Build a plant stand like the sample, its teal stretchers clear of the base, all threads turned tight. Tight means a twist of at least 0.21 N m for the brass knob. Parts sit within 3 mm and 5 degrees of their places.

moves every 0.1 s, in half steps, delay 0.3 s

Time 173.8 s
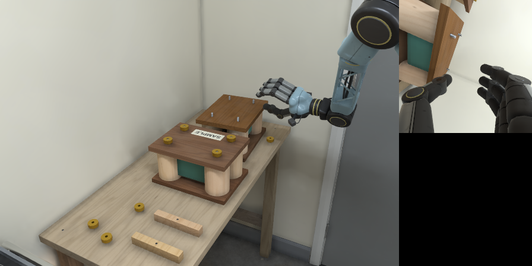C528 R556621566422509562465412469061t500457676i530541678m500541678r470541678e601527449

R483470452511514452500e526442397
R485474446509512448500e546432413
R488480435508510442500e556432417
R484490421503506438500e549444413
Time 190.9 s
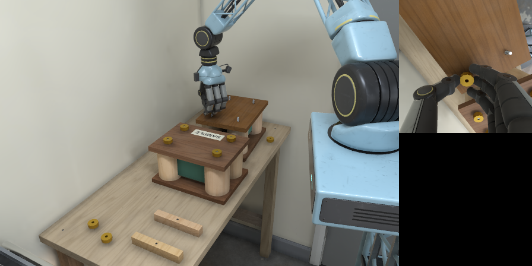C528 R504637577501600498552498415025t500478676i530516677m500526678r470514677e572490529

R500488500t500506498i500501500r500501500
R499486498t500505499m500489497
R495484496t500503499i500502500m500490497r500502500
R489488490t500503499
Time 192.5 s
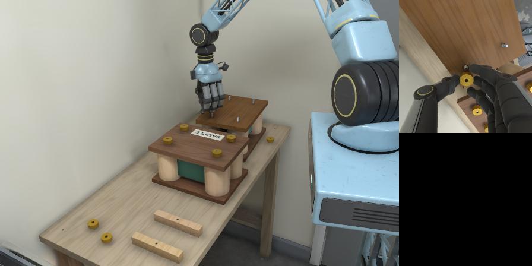C528 R501634575502600498552497415026t500477677i530517677m500526679r470515677e571488527

R510508508m500490497
R503510501t500506498r500499500
R499510498i500499500
R498510497
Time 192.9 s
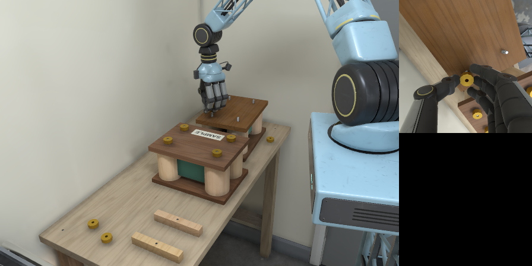C528 R505635577501600497552497415025t500477676i530517677m500526679r470515677e572489528

R499508498
R500506500
R500504500m500491498
Rt500505499i500501500r500501500
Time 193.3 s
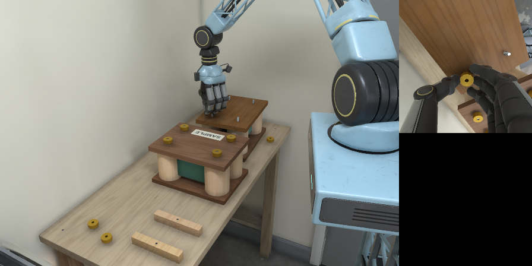C528 R505638577502600497552497415025t500477676i530517677m500526679r470515677e572490529

hold
hold
R500504500504502502500t500503499m500495499
R502508499506512503500t500501500i500499500m500499500r500499500
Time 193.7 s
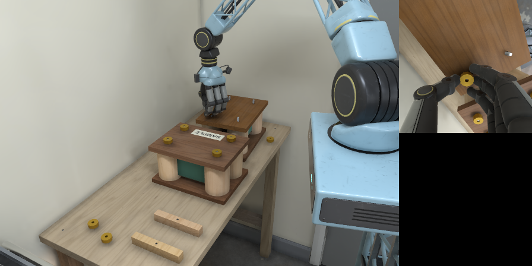C528 R505638577502600498552497415025t500477676i530517677m500526679r470515677e572490529

R502508499505546501500t500499500i500499500m500501500r500499500
R500502500502582499500i500501500r500501500
R500500500500602500500i500501500r500501500
R502500499500606500500
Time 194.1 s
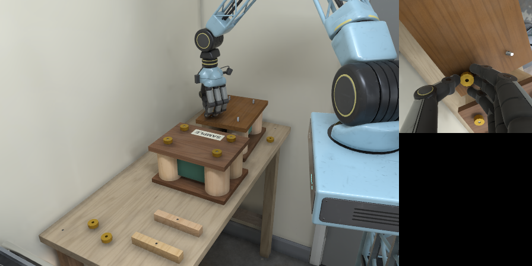C528 R505639577500600500546500411026t500477677i530517677m500527680r470515677e570489527

R504498500502608499500
R503500498501608497500t500501499
R499500498501608497500m500498500
R501500497500610500500
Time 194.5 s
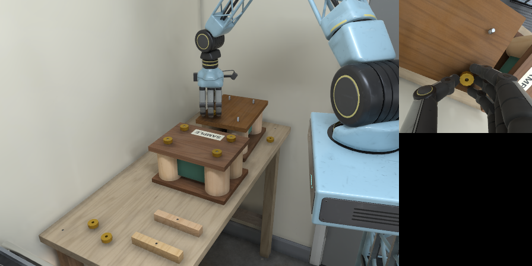C528 R505640577500600500468500405029t500475677i530518677m500528680r470516677e561486522

R501498497502612499500m500498500
R502498496502614499500
R498500497502614499500t500503500
R498500497500614500500t500503499m500499500
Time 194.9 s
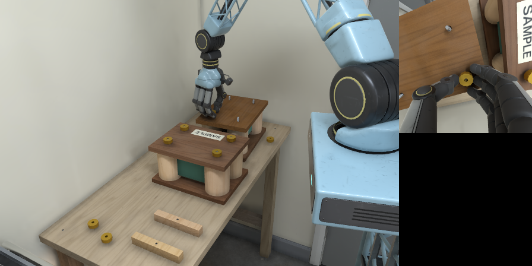C528 R505640577500600500415500447029t500474676i530518677m500527680r470516677e551484516

R498500497499612498500t500504499m500498500
R498500497499612498500
R496500498502612499500
R496500498502612499500t500505499
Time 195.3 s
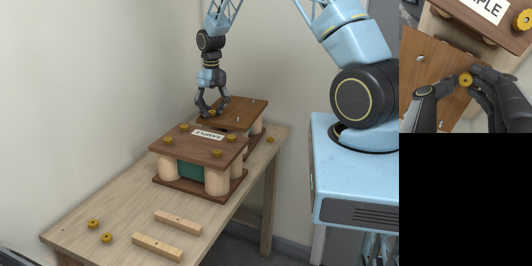C528 R506640577500600500403500525028t500474677i530518677m500526680r470516677e542483510

R496498498502610499500
R496500500500608500500t500506499m500498499
R497500502500608500500
R497500502502608499500t500506498
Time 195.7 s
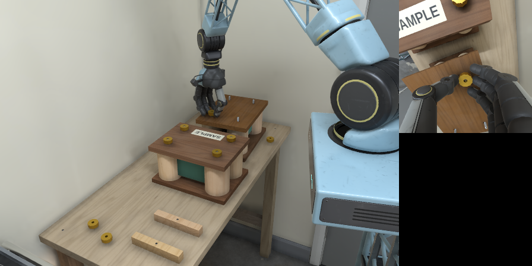C528 R505640576500600500458500591027t500475677i530518677m500525680r470516677e532484504

R497500502501608497500
R498500501502606499500
R499500503502606499500m500497499
R501498502502604499500
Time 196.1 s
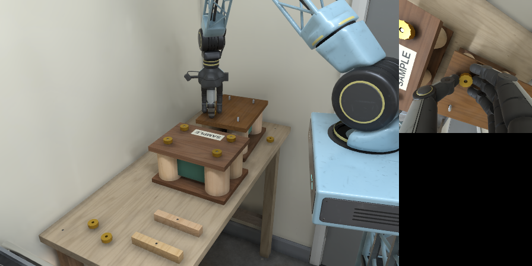C528 R505640576500600500533500594026t500476677i530518677m500525679r470516677e522487498

R499500503500604500500m500496499
R501500502500602500500t500505498e451528471
R501498502500602500500m500495499
R500498500501600497500
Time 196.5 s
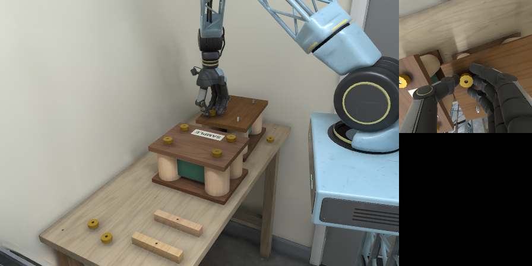C528 R505640576500600500584500555026t500476676i530518677m500526679r470516677e513491493

R500498500501600497500m500494499
R500500500500598500500
R499500498500598500500t500504499
R501500497500598500500m500492498
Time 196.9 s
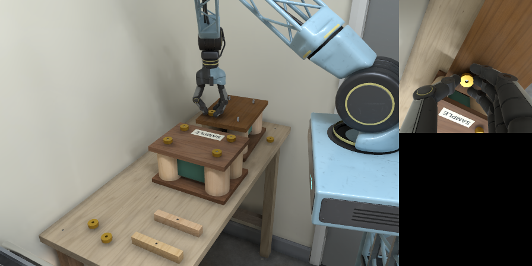C528 R505640577500600500599500486026t500477676i530518677m500526680r470516677e503497487

R499500498502596499500
R499498498502596499500m500491498
R499500498500596500500t500503499
R497500499500590500500m500491497
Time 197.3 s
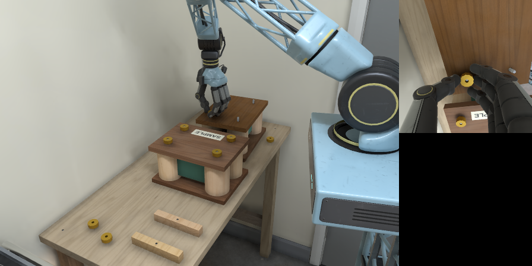C528 R505640577500600500566500425026t500477676i530518677m500526680r470516677e497503483

R499500498500560500500m500490497e476526486
R497500499500526500500
hold
Rm500490497
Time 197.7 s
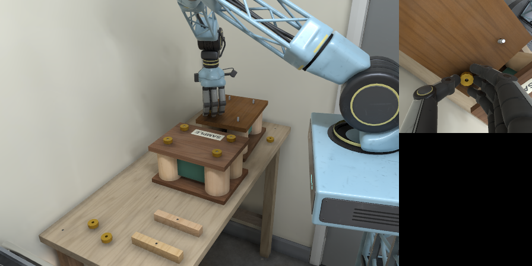C528 R505639577500600500505500400025t500477676i530518677m500526680r470516677e491509479

Rt500502500i500501500m500491497r500501500
R499502498500496500500t500498500i500504500m500495497r500504500
R500502500500492500500t500493499i500510500m500498496r500512500
R501504502500490500500t500491499i500511500m500500496r500513500
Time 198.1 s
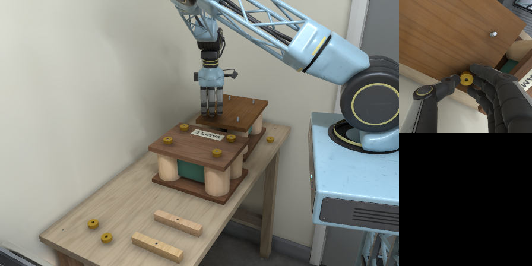C528 R505640577500600500502500400025t500476676i530518677m500525680r470516677e490510479

R503504501500486500500t500491499m500501497r500510501
R503502501500460500500t500496500m500501498
R503500501500428500500m500501499
R503500501500408500500m500502500r500501500
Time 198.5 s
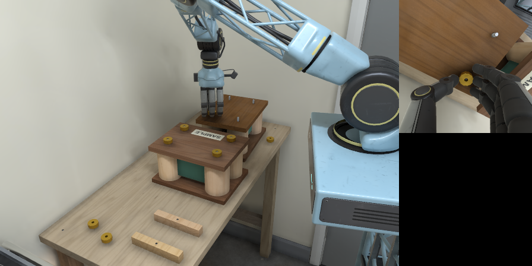C528 R505640577500600500507500400033t500470675i530527677m500526677r470526677e491509479

R500500500498404501500m500502501
R499500498498404501500
R500500500500402500500m500501502
R501500497500400500500m500501502
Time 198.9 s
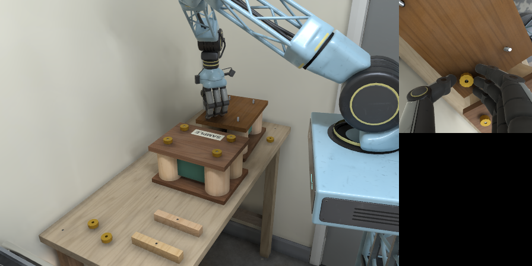C528 R506640577500600500555500416037t500467675i530530678m500528676r470529678e497503483

R501498497500400500500e534474519
R500498500500402500500
R500500500500400500500
R500500500498398501500
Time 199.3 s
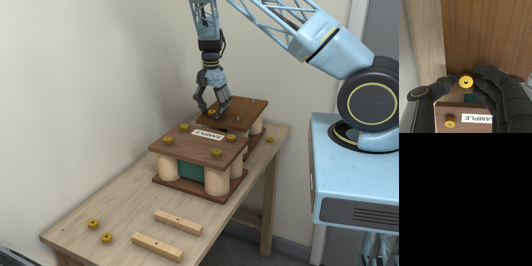C528 R505640577500600500596500472039t500468675i530530678m500530678r470530678e504497488

R502500499498398501500
R500500500498398501500
R499500498500396500500
R500500500500394500500
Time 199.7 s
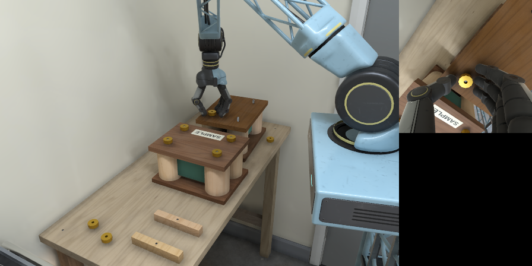C528 R505640577500600500587500550039t500468675i530530678m500530678r470530678e513491493

R500500500498394501500
R502500499498392501500
R500498500498392501500
R499498498498392501500
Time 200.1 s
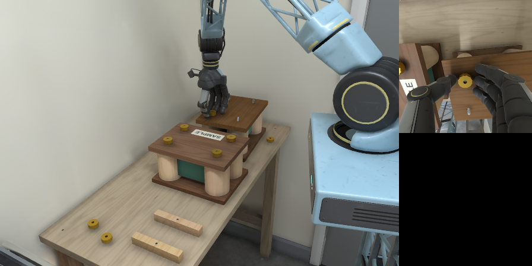C528 R505640577500600501539499592039t500468675i530530678m500530678r470530678e522487499

R499500498498392501500
R500500500498392501500
R502500499498390501500
R500500500498388501500
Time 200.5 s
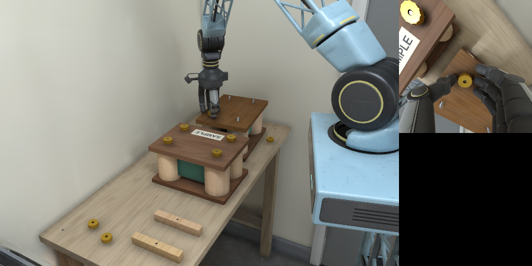C528 R505640576500600500455500589039t500468675i530530678m500530678r470530678e531485505

R500502500498386501500
R500500500499386503500
R501500497499386503500
R502500499498388501500
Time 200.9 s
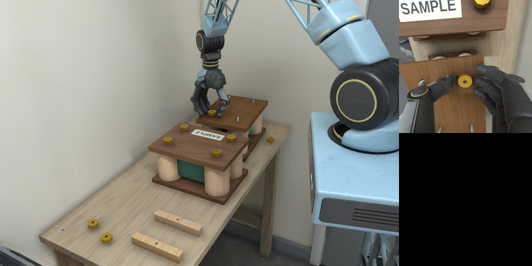C528 R505640577500600500405500530039t500468675i530530678m500530678r470530678e541484511

R500500500500388500500
R498500501498390501500
R499500498498392501500
R500500500498392501500
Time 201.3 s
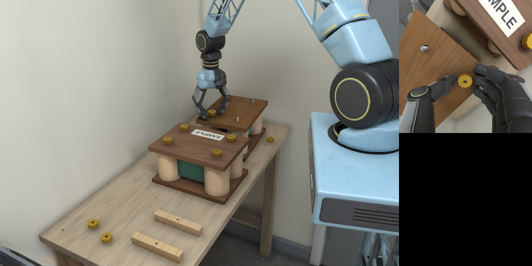C528 R505640577500600500408500461039t500468675i530530678m500530678r470530678e551484517

R500500500499392503500
R500500500499392503500
R502500499500392500500
R499502498500392500500
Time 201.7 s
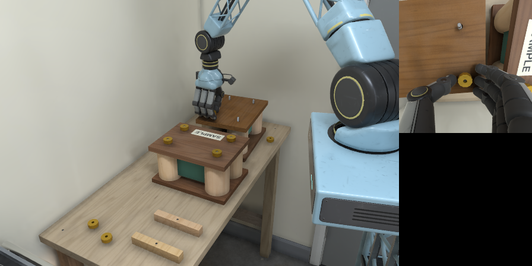C528 R505640577500600500462500407039t500468675i530530678m500530678r470530678e561486523

R499500498498396501500
R500500500498414501500
R500500500498440501500
R497500499501456502500
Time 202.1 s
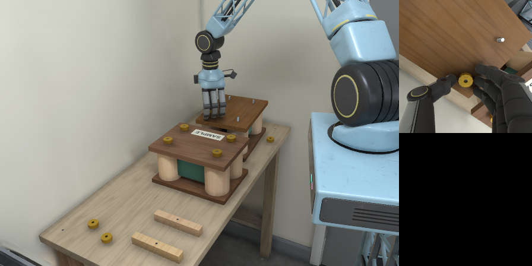C528 R505640576501600500537500407039t500468675i530530678m500530678r470530678e571490528

R499500498501462502500
R502500499500462500500
R499502498497462499500e543528526
R500500500500472500500e553536532
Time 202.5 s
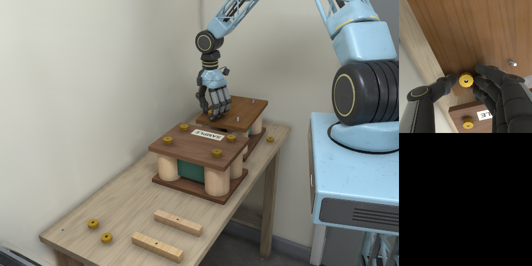C528 R505640577500600501573500432039t500468675i530530678m500530678r470530678e575492531

R501500502501486502500
R500498500
hold
Rt500499500i500501500
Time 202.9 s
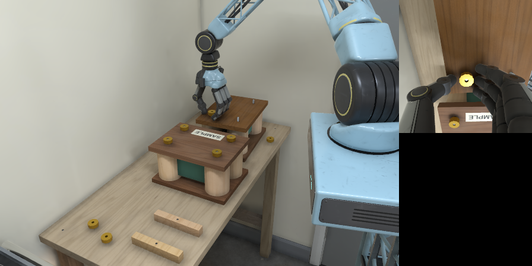C528 R505640577500600500586500450039t500468675i530530678m500530678r470530678e583497535

R503500501500504500500t500503500i500497500m500496500r500496500
R500500500500506500500t500506500i500494500m500495500r500495500e508508507
R499500498500508500500t500510500i500491500m500495500r500495500e512512509
R503500501500508500500t500504501i500496501m500495500r500495500e515512510
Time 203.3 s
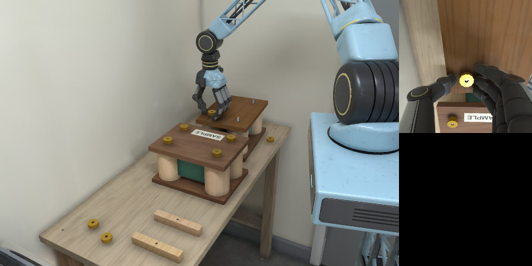C528 R505640576500600500587500450039t500468675i530530678m500530678r470530678e583497535

R500500500500532500500t500504500i500496500m500495500r500495500
R499500498500566500500t500501500i500501500m500499500r500499500
R499498498500590500500t500511496i500495498m500495498r500496498
R500498500500598500500t500520492i500491497m500490496r500492497
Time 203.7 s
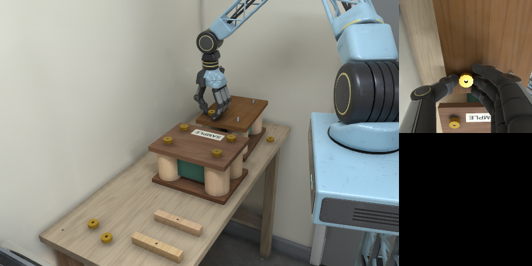C528 R505640576500600500580500441027t500474676i530523678m500525678r470523678e585498536

R500498500501600497500t500522491i500490497m500488496r500491497
R502498499501602497500i500492498m500487496r500492498
R502498496502604499500t500518493m500486496e460478475
R501498495500604500500t500516494i500499500r500499500
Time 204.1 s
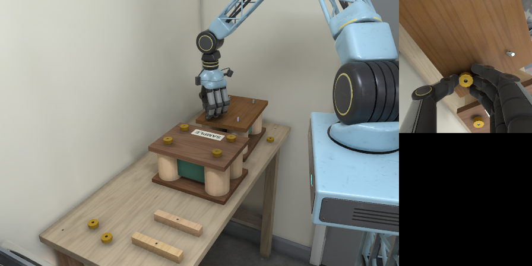C528 R505641577499600500535500406025t500477675i530517676m500525678r470518676e576493532

R501498495500604500500t500514495i500501501m500487497r500501501
R499498494501606497500t500511496i500503501m500489497r500503501
R499496494501606497500t500510497i500503501m500490498r500503501
R499498494502608499500t500509497i500503501m500491498r500504501
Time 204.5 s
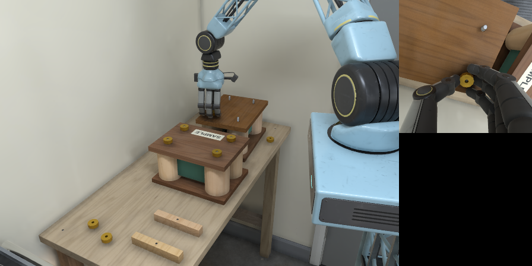C528 R505641577500600500463500407024t500478675i530512675m500526678r470513675e569489527

R499498494502608499500t500509497i500503501
R497498495502610499500t500508497m500492498
R495498496500610500500
R495498496500608500500m500493498
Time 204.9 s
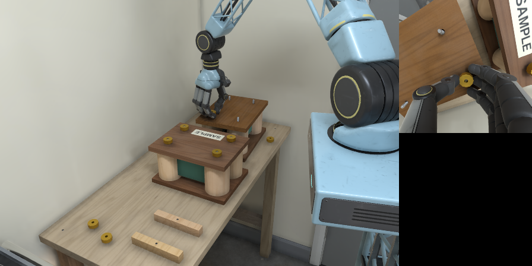C528 R506641577500600500409500458025t500476676i530515676m500525679r470516676e559485521

R496498498499610498500t500510497
R496498498501612497500t500511497m500493498
R496498498502614499500t500511496
R496498498502614499500
